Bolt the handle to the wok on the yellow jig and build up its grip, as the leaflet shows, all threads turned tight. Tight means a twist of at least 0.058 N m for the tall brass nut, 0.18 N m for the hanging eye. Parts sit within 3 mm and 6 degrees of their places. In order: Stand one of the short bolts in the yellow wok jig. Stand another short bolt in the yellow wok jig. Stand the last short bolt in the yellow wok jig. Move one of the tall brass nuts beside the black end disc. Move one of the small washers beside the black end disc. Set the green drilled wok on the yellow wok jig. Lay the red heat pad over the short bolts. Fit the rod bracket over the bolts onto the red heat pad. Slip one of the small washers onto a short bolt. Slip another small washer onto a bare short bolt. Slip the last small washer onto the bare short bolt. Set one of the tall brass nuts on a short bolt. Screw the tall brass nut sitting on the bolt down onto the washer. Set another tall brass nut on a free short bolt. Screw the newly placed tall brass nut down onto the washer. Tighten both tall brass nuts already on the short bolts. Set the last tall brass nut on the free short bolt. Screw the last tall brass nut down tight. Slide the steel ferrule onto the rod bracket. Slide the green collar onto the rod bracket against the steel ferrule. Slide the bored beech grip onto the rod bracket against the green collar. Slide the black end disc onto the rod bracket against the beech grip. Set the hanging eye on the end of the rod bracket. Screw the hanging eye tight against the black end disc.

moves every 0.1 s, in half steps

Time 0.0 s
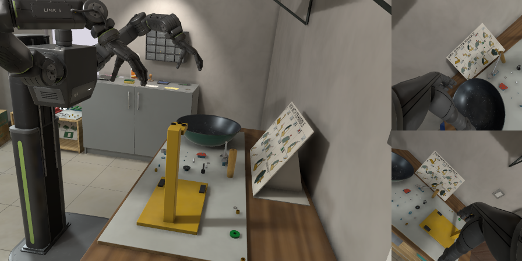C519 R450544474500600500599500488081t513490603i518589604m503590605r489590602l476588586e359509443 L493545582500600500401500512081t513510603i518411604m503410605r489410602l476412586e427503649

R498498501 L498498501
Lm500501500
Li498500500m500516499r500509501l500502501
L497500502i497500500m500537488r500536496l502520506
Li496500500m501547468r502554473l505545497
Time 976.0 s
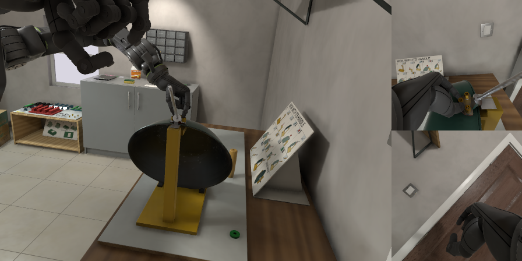C519 R483510320563577491576436489011t514523591i514556592m505536562r492534555l483533550e384526285 L491559444513585448403500476001t512471604i513451606m506464562r492466556l482468550e415511519

L500502500501530502500t501494498i501508497m500500498r500500497l500500498
L502504499501560502500m500500497
L506500501500582500500t501493498i501508497l500500498
L508498502499590498500i501508498m500500497r500500498l501500498
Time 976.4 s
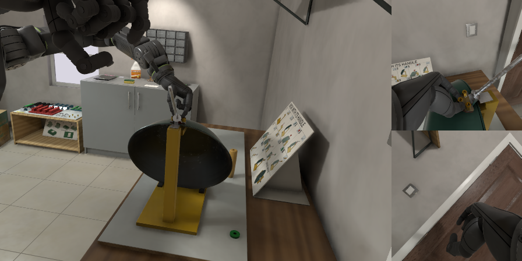C519 R483510320563577491576436489011t514523591i514556592m505536562r492534555l483533550e384526285 L491559443497585448400498503000t513470604i513452605m506464560r492466553l482467548e415512520

L510498501498594497500m500500497r500500498
L507498496496592498500r500500498l500500498
L502498496496566498500
L498498497496536498500m500499498r499499498e524514482
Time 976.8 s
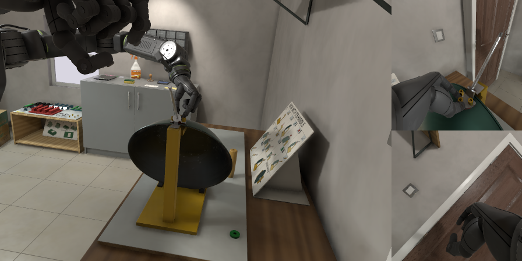C519 R483510320563577491576436489011t514523591i514556592m505536562r492534555l483533550e384526285 L492559444473585455414499550000t513471604i513452606m506464557r492466551l482467546e421518516

hold
L494498499t499495499i501506498l500499499
Lt499496499i501505498r500499500
Lm500500501l500499500
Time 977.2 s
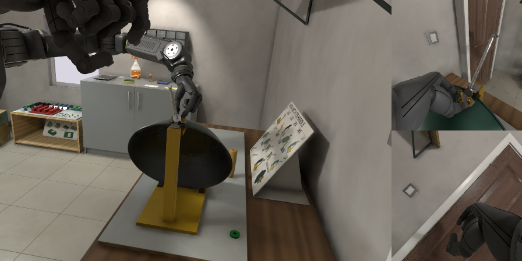C519 R483510320563577491576436489011t514523591i514556592m505536562r492534555l483533550e384526285 L492559443471585456417500555001t513471604i513452606m506463555r491465549l482466545e422518515

Lr500500501
Lt500497499i501503499
L498498501500498500500t500499500i500500501m500500499r500501500
L497496502500496500500t500501500i500499500r500500499
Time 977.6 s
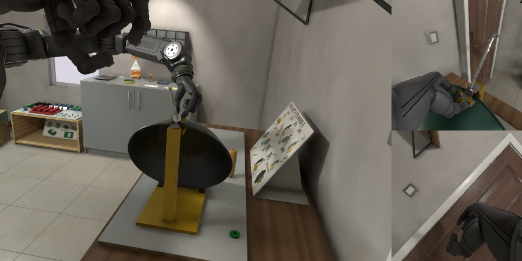C519 R483510320563577491576436489011t514523591i514556592m505536562r492534555l483533550e384526285 L492559444471585456416500555002t513472605i514451606m506463556r492466550l482466545e422518515

L497496502500494500500t500502500i499498500
L496496501500480500500t500503500i499498499
L494498502500452500500
L492498503501428502500t500501500i500498500e464456522
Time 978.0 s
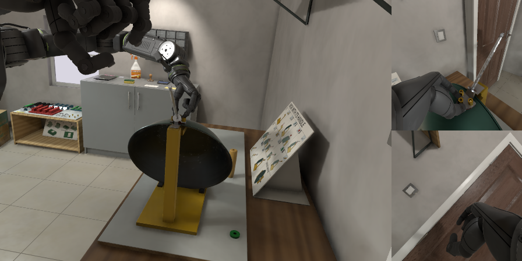C519 R483510320563577491576436489011t514523591i514556592m505536562r492534555l483533550e384526285 L492559444476585453411499545005t512474605i513450605m506463555r492465550l482466545e420517517

L487498502500416500500t500499500i500497500m500500502r500500502l500500501e466454518
L486496500500412500500i500498500m500501503r500501502l501501502e476468511
L487496499499410498500i500499500m500500503r500502503l501501503e493482500
L494494499498424497500e504488492
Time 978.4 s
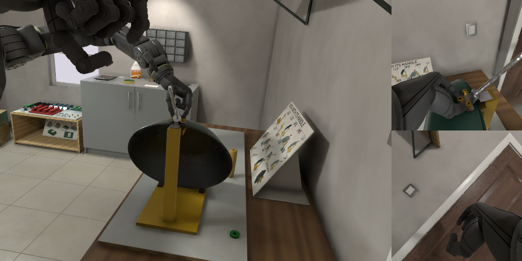C519 R483510320563577491576436489011t514523591i514556592m505536562r492534555l483533550e384526285 L491559444504586448400499490005t512473605i513447605m506463558r492467552l482467548e415511520

L500494500497450495500m500500502r500500502
Ll500500501
Lm499500502
Lt502500500r500499501
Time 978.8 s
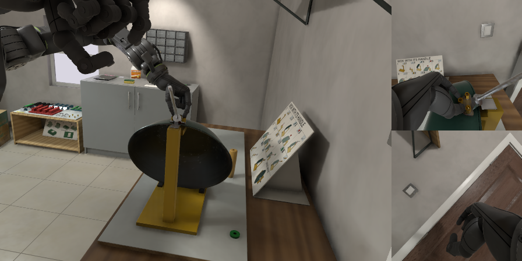C519 R483510320563577491576436489011t514523591i514556592m505536562r492534555l483533550e385526285 L491558444514585448403500475005t511473605i513448605m505463560r492466554l482467549e415510519

Lm500500501
Lt502496500i500503500m500500502r500500502l500500501
L497500499t501494500i500505500
L497502499i500505500
L497502499t501499500i500502500
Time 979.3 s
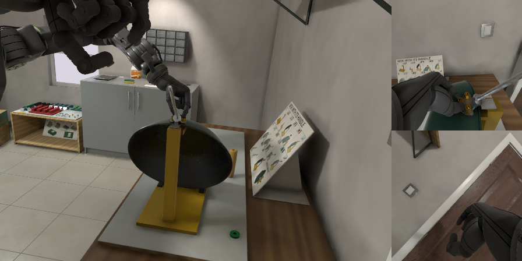C519 R483510320563577491576436489011t514523591i514556592m505536562r492534555l483533550e385526285 L491559444513585449403500475001t512471605i513450606m505463562r492466556l482467550e415510519

L497502499500506500500t501495498i501506498m500500499r500500499
L499502498501532502500t502492497i502509496m500500497r500500497l501500498
L502502499501562502500t501492497
L507500500500582500500t501491497i502510497m500500497
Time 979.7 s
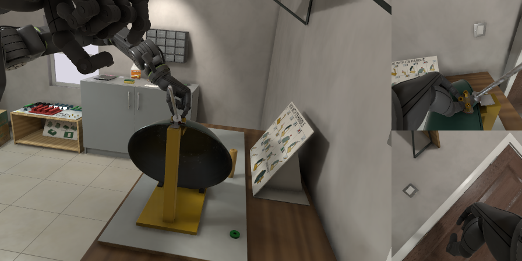C519 R483510320563577491576436489011t514523591i514556592m505536562r492534555l483533550e385526285 L491559444508585448401499485000t513470604i514451605m505463560r492466554l482467549e415510520

L510498501499590498500t500492498m500500497r500500498l500500498
L511498498499594498500i501510497r500500498
L507498496496590498500
L503498493496566498500t500491497m500500498r500500498l500500498
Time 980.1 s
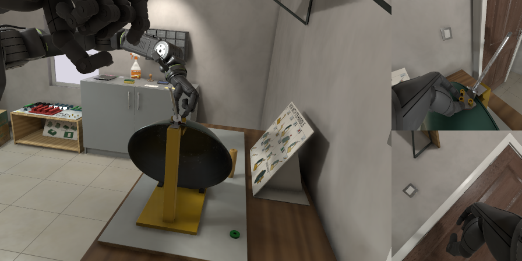C519 R483510320563577491576436489011t514523591i514556592m505536562r492534555l483533550e385526285 L492559444480586452406498535000t513470605i514452605m505463557r492467551l482467547e419516517

hold
L495498496497514499500
Li501507498m500500498r500499498l500499498
hold
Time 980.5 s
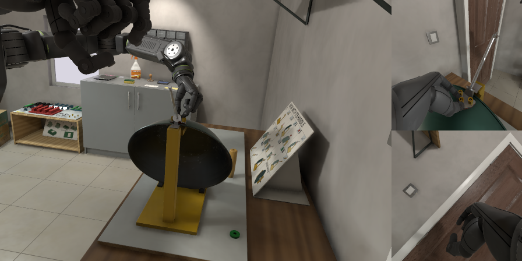C519 R483510320563577491576436489011t514523591i514556592m505536562r492534555l483533550e384526285 L492559444471585456417500555000t511469604i513452605m505463555r492466550l482467545e422518515

hold
hold
Lt503492498m500500499r499499499l500499500
Lt502496499i501504499r500499500
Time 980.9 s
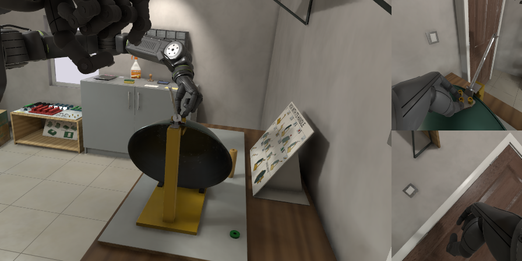C519 R483510320563577491576436489011t514523591i514556592m505536562r492534555l483533550e384526285 L492559444471585456417500555000t511469604i513452605m505463554r492466548l482466543e422518515

L497498499500498500500t499500500i500499500m500500501r500500501l500501500
L496498501500496500500t500501500m500500501r500501500l500501500
L496496501500494500500t500502500i500498500r500501500
L496496501502478499500t500502500
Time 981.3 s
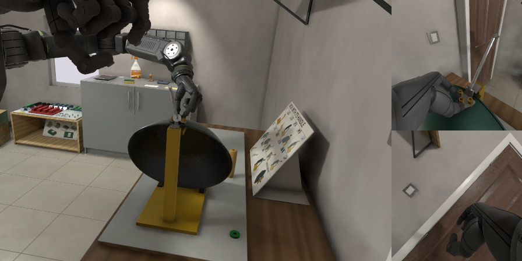C519 R483510320563577491576436489011t514523591i514556592m505536562r492534555l483533550e384526285 L492559444471585455416500554001t511471604i513451606m505463554r492466548l482466544e421518516

L494498502503452501500i499498500
L491498501502428499500i499497500
L488498501500414500500
L487496499497412499500t501501500i500499500m500500502r500500502l501501502
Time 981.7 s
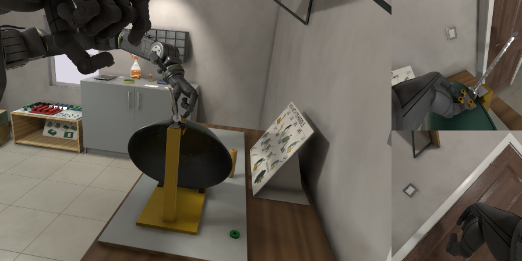C519 R483510320563577491576436489011t514523591i514556592m505536562r492534555l483533550e384526285 L492559444488586450402499522004t511472604i513448605m505463555r492466548l482466544e416513519

L487496499497410499500m500499503
L493496500498424497500t501501500m500501505r500499504l501500504
L497494499498452497500t501500500r500500503l500500503
Lm500501503
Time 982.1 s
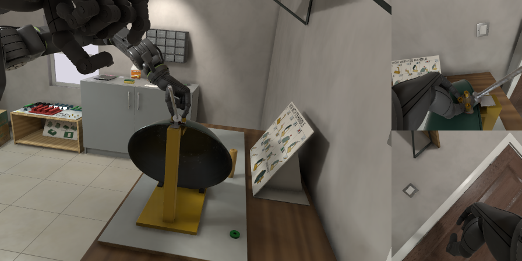C519 R483510320563577491576436489011t514523591i514556592m505536562r492534555l483533550e385526285 L491559444511585449402500478005t511473604i513448606m505463559r492466552l482467547e415510519

L500498500r500500502l500500501
L498500501500498500500t502500500m500500501l500500501
Lr500500501
Lt503500500
Lt502497500i500503500m500500502r500500502l500500502
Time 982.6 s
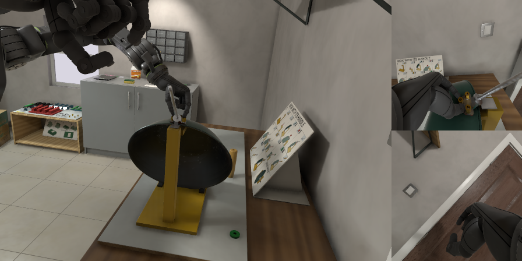C519 R483510320563577491576436489011t514523591i514556592m505536562r492534555l483533550e385526285 L491559444513585449403500475005t511473604i513448606m506464561r492466554l482467549e415510519

L499500498t502495500i501506500
Lt501495500
hold
L497502499500506500500t501496499i501506498r500500499l501500499
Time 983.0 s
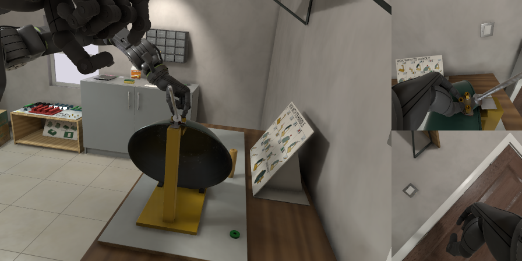C519 R483510320563577491576436489011t514523591i514556592m505536562r492534555l483533550e385526285 L491559444513585449403500475001t512471605i514451606m506464562r492466556l482467550e415510519

L499502498500532500500t501492497i501509496m500500497r500500497l501500498
L502502499501560502500t502492497
L506500501500582500500t501495498i500506498l500500498
L508500502499590498500i501507498m500500497r500500498l500500498
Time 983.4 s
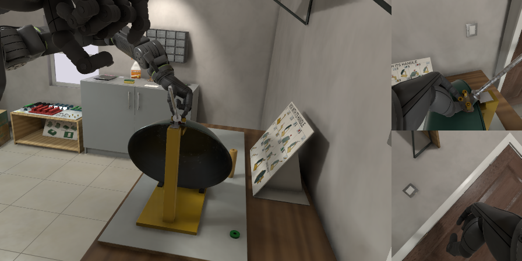C519 R483510320563577491576436489011t514523591i514556592m505536562r492534555l483533550e385526285 L491559444497585448400498503000t513470604i513451605m506464560r492466553l482467548e415511519

L509498499498594497500t500494498i501508498r500500498
L507498496498590497500t500493498m500500497r500500498l500500498
L504496495496566498500m500500497r500500498
Lr500500498l500499498
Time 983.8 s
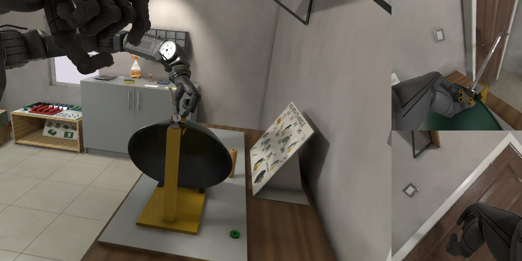C519 R483510320563577491576436489011t514523591i514556592m505536562r492534555l483533550e385526285 L492559444473585455413499550000t513471604i513452605m506463556r492466551l482467546e421517516

L496498498497514499500t499492497m500500498r500500498
Lt499494498i501505498m500499499r499499498
Lt499496499i501504499m500499500r499499500
Lm500500501
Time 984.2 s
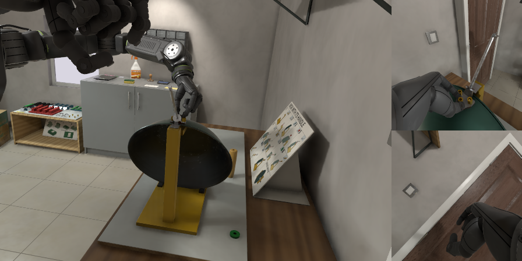C519 R483510320563577491576436489011t514523591i514556592m505536562r492534555l483533550e384526285 L492559443471585456417500555001t513470604i513451606m506463555r491465549l482466545e422518515

Lm500500502r500500501l500500501
Lr500500501
L497498499t500498499i500502499m500500501
L497498499500498500500t500499500i500499500m500500499r500500499l500500499
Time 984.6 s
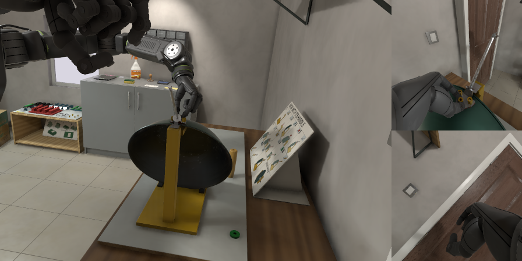C519 R483510320563577491576436489011t514523591i514556592m505536562r492534555l483533550e384526285 L492559443471585456417500555001t512471604i514452606m506463557r491465550l482466545e422518515

L497496502500496500500t500501500r500500499
L497496502500494500500t500502500i500498500
L497496502500478500500t500502500i500497500
L494498502502452499500
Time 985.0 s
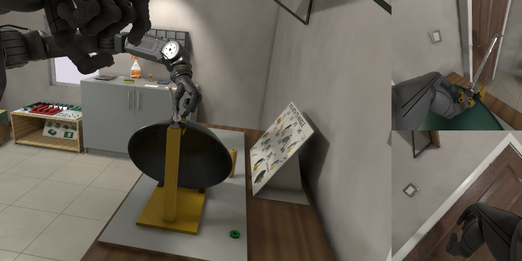C519 R483510320563577491576436489011t514523591i514556592m505536562r492534555l483533550e384526285 L492559444474585454413499548004t512473604i514450605m506463555r491465549l482466544e421518516

L491498501502428499500
L488498501500416500500t500499500i499498500m500500502r500500502l500500501
L487498499497412499500m500499503r500501504l500500503e476470514
L487496499497410499500t501500500i499500500
